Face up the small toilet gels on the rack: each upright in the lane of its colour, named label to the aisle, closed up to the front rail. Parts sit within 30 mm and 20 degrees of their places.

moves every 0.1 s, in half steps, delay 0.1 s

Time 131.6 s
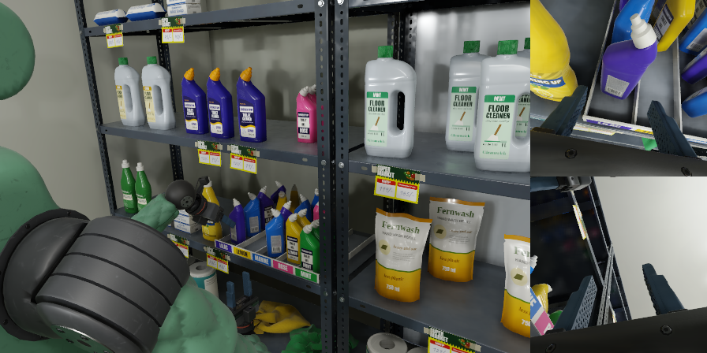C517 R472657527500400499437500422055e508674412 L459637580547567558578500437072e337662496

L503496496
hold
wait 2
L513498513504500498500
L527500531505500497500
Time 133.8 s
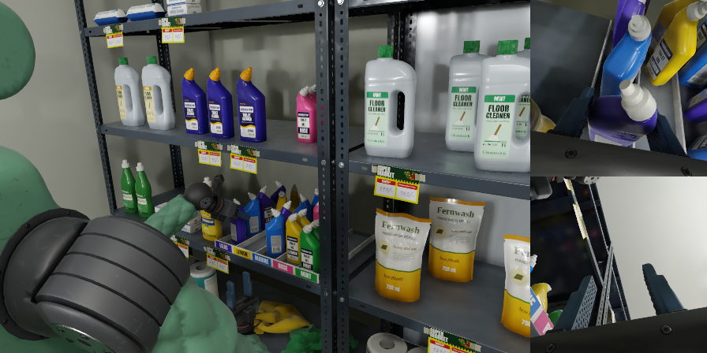C517 R472657527500400499435500424055e508674412 L472639595551559563578500437056e347660499

R498496496500530500500 L479458463
R498496496500512500500 L477452446
L484456428
R501498497 L491464415
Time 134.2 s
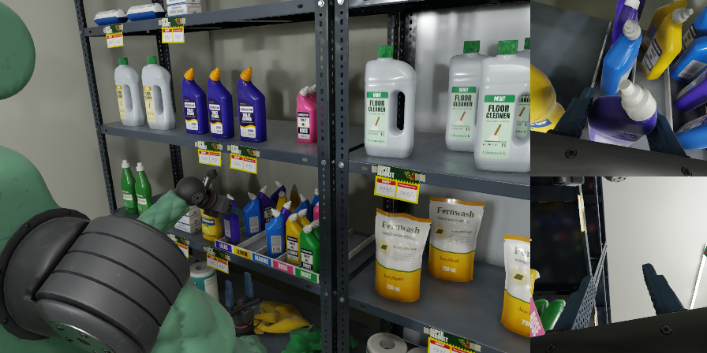C517 R472657527500400499422500437055e506676410 L468632588551559563578500437056e344660499

L502476402
L509488394
L515494389
L520498389e514526470
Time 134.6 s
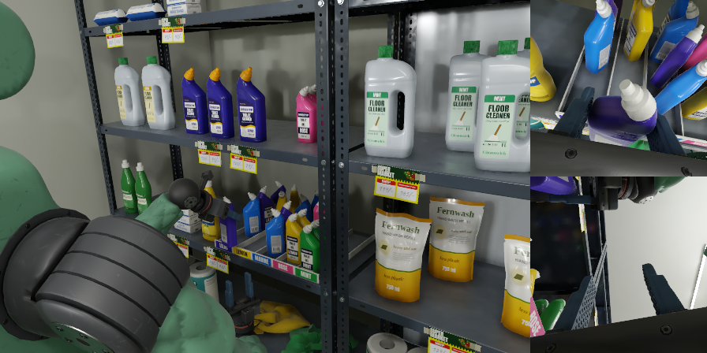C517 R472657527500400499422500437055e506676410 L467627566551559563578500437056e343665494

L524502389
L527506394
L527508403
L527506417
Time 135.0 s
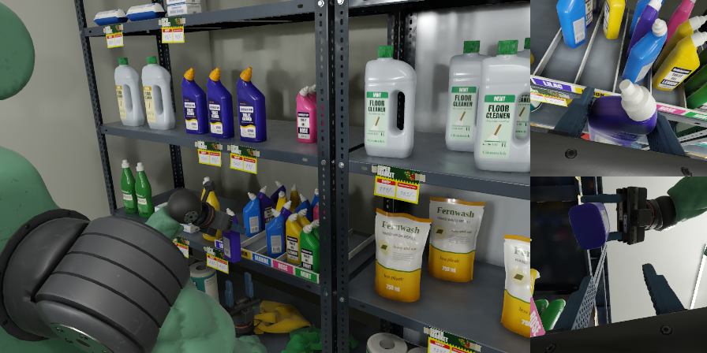C517 R472657527500400499423500437055e506676410 L472628543551559563578500437056e346671486

L521506435
L515502454
L506500477
L501498493
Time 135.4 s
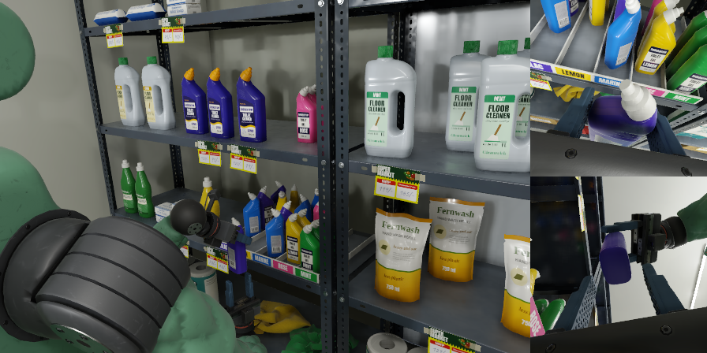C517 R472657527500400499423500437055e506676410 L476630531551559563578500437056e351675481

hold
hold
hold
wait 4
R503460501500502500500
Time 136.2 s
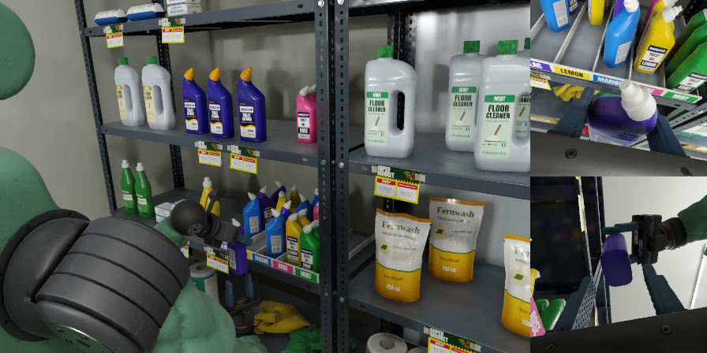C517 R472657527500400499423500437055e506676410 L476630531551559563578500437056e351675481

R505424502498504501500e525488501
R504412500 L498496496
R499430498499502498500 L498496496
R499458498
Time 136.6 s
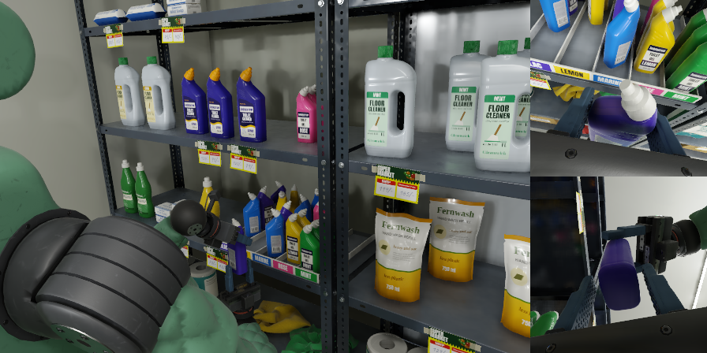C517 R473644527501400500421499438055e510675409 L476630531551559563578500437056e351675480

R499482498
hold
R499498498500500500460
R499498498500500500460
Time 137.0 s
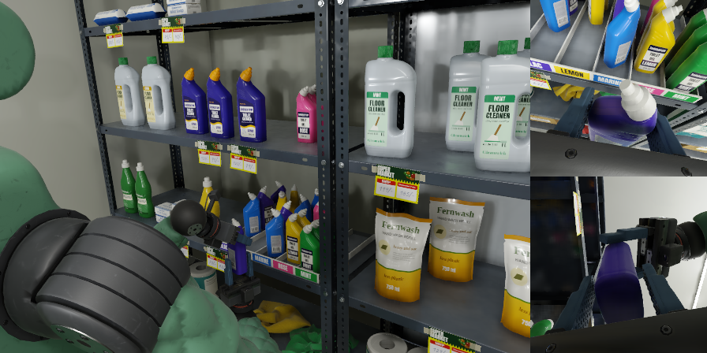C517 R473641527500400501421500439055e512674408 L476630531551559563578500437056e351675480

R499496498500500500460
R499496498500500500463
L498498496500500500521
hold
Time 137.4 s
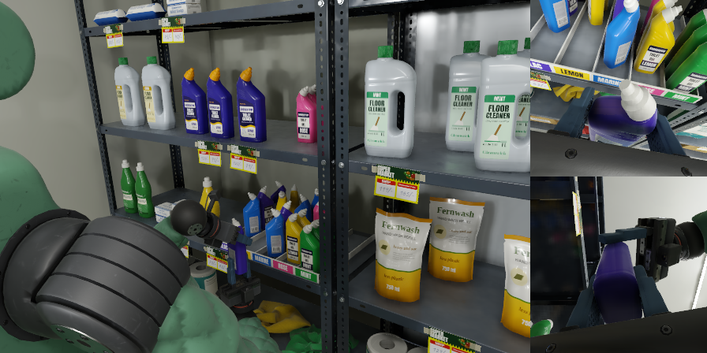C517 R473641527499400500421500439036e512674408 L476630531551559563578500437056e351675481

hold
hold
R499496498500504500500 L497496499
R499496498500522500500 L497496499500496500500
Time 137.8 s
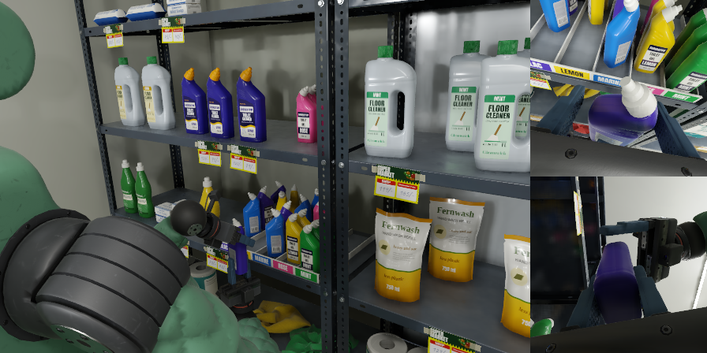C517 R473641527500400501421500439036e512674408 L476630531551559563578500437077e351675481

R497496499502544499500 L497494499500490500500
R497496499502572499500e461520498 L499494498500486500500
R499496498500592500500 L497492499500482500500
R499496498500602500500 L496494497500484500500
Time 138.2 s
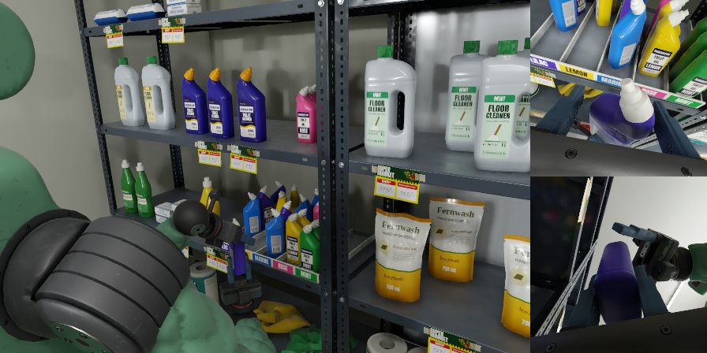C517 R473641527499400500406501466036e507677407 L476630531547559566582500442077e353675480

R498496496500606500500e434530489 L496494497500488500500
R499496498501602502500 L499496498500494500500
R499496498501604502500 L499496498
R499496498500604500500e427520497
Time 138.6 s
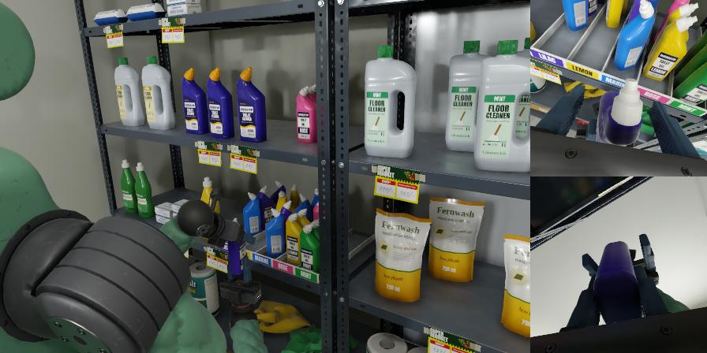C517 R473641527500400500409500541036e494684403 L476629531540559570586500450077e357676479

R499496498500604500500
R499496498500604500500e426514504
R498498496501604502500
R499494498501606502500
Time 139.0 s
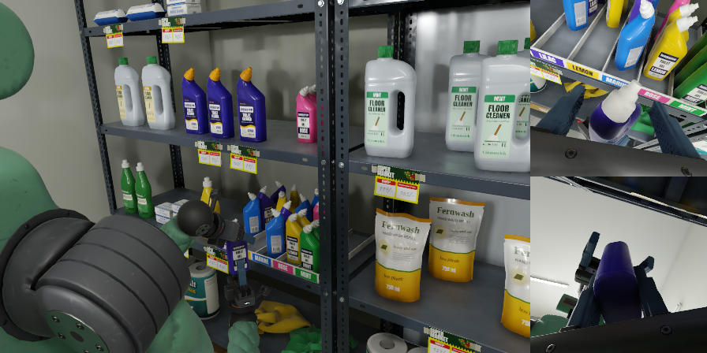C517 R473641527499400500472501596036e479688401 L476629531540559570586500450077e357676479

R499494498500600500500e423504512
R499496498500582500500
R501496497500560500500
R501496497501532502500
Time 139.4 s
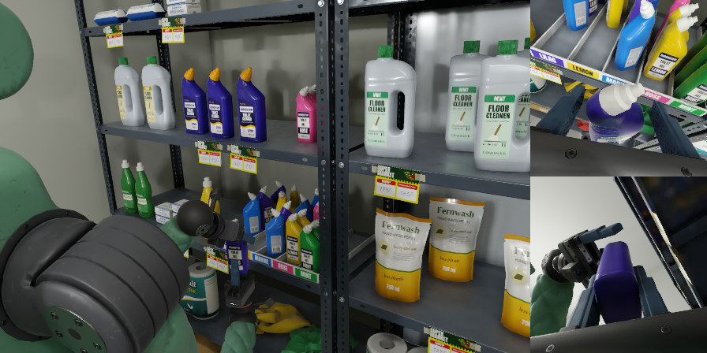C517 R473641527500400501532500595036e462690401 L475629531541559570586500450077e357676479

R501496497
hold
L501498497500500500460
L501496497500500500460
L501496497500500500460
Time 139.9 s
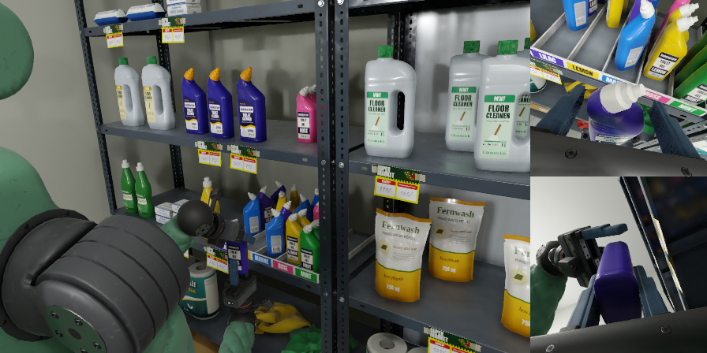C517 R473641527500400500546500589036e458690401 L476629531540559570586500450077e357676479

L501496497500500500460
L501498497500500500460
L501498497500500500490
R499496498500500500519 L499498498500500500490
L499498498500500500490
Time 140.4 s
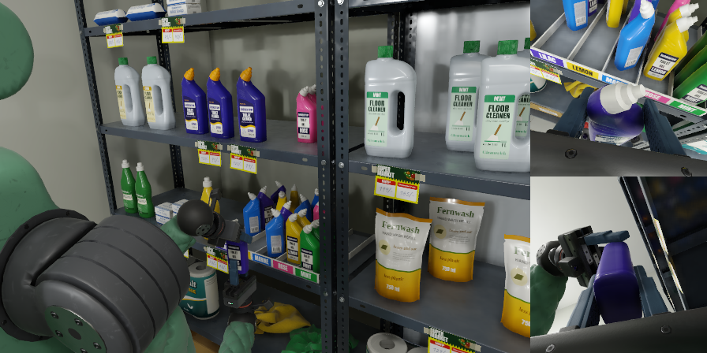C517 R473641527500400500545500589036e458690401 L476629531540559570586500450057e357676479

hold
hold
R501502497
R501528497
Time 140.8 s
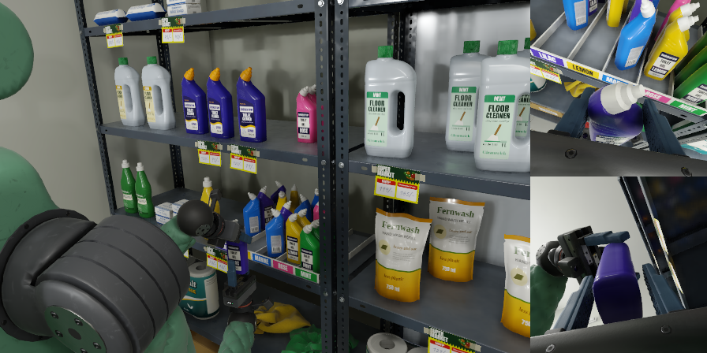C517 R473641527500400500545501589055e458690401 L475630532540559570586500450055e357676478

R501556497e512496514
R501574497 L501496497
R501572497
R501546497
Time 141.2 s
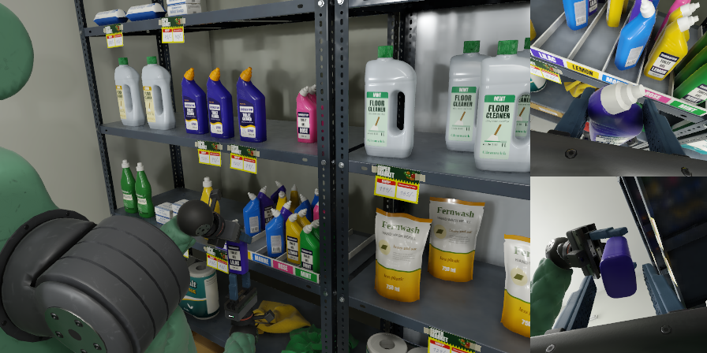C517 R473654527500400501545501589055e459690402 L476630532540559570586500450055e357676478

R499512498
hold
hold
L518492504502502499500e509490513
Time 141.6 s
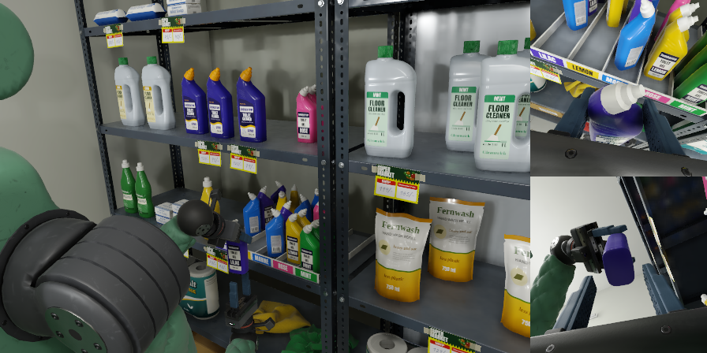C517 R473658527500400500545501589055e459689403 L476629532540559570586500450055e357676478

L539486514504506498500
L560482526504508498500
L572480531504510498500
L585480535505514497500
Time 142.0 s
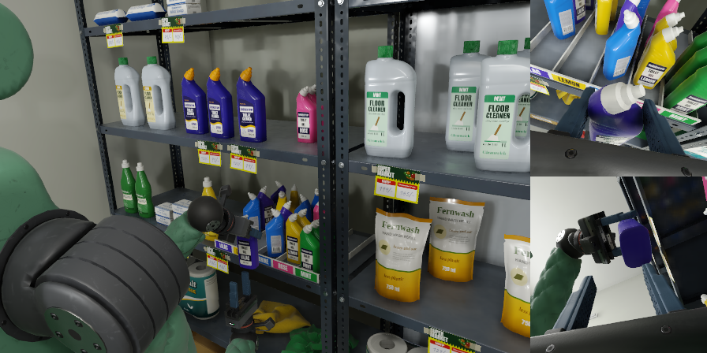C517 R473658527500400500545501589055e459689403 L485627536544557569584500446055e362673482

L591484537505516497500
L589492538504516496500
L579504532503514496500e538472521
L562520525500512500500
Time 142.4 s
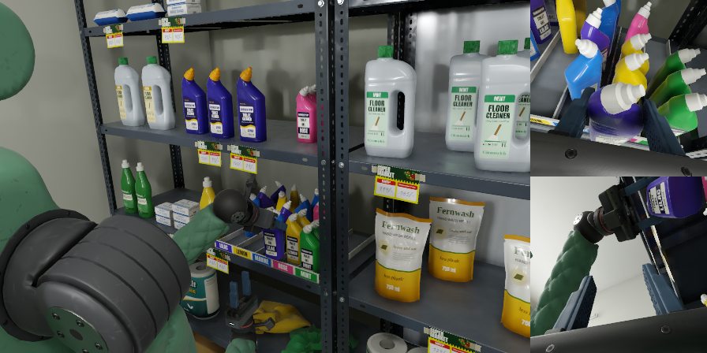C517 R473658527500400500545501589055e459689403 L504626544552554566578500438055e372667487

L544534516499510503500
L525544510496506504500
L506544504494502505500
L498528501
